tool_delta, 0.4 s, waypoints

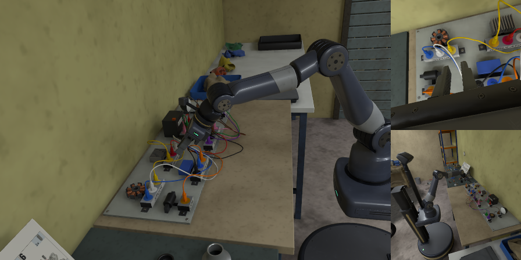R -106 529 892, -63 77 9, 14 0 99, 21. Base. Camera 684, -5 46 88, 99 11 0

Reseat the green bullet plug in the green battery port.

R486650489495500506500 B500500500
